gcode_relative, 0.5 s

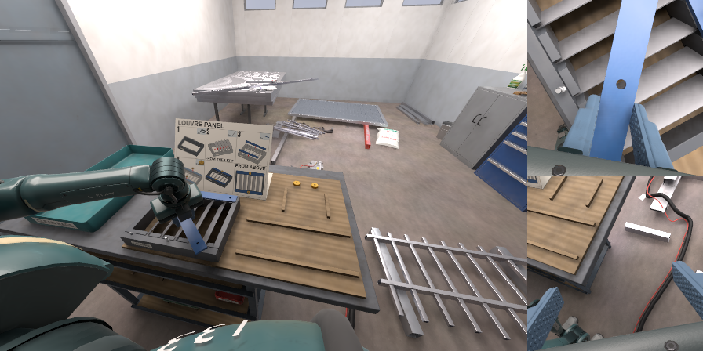R 348 -391 289, 53 48 -70, 64 -77 -5, 110. L 354 359 118, 16 25 -96, 84 -54 0, 31. Base. Camera 111 28 539, 75 26 -61, 32 -95 0

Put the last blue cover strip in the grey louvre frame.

T2 G91 G1 X-8.4 Y7.7 Z-4.8 A-0.3 B0.0 C20.8 S0.0
